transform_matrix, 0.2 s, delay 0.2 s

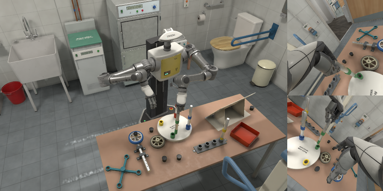R 403 -392 1048, 0 0 -100, 100 0 0, 104, tips 9 -10 133, 25 112 135, 7 113 135, -11 113 131. L 605 -274 1058, 4 -3 -100, -77 64 -5, 8, tips 16 -33 134, 17 -66 135, 7 -49 67, -11 -47 60. Base. Camera 1473 -1021 2207, -66 35 -66, 50 87 -3
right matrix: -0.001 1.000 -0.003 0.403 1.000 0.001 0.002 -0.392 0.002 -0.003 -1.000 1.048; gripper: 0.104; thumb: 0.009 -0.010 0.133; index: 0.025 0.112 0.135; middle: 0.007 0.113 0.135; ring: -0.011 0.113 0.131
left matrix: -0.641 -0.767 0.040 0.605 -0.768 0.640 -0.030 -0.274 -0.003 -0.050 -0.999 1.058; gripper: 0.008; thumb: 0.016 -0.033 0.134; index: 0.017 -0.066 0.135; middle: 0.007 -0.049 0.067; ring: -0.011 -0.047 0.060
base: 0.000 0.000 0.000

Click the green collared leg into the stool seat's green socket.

right matrix: -0.001 1.000 -0.002 0.404 1.000 0.001 0.001 -0.392 0.001 -0.002 -1.000 1.048
left matrix: -0.642 -0.766 0.040 0.589 -0.767 0.641 -0.032 -0.293 -0.001 -0.051 -0.999 1.048; gripper: 0.000; thumb: 0.018 -0.056 0.125; index: 0.021 -0.044 0.126; middle: 0.007 -0.049 0.068; ring: -0.011 -0.046 0.060
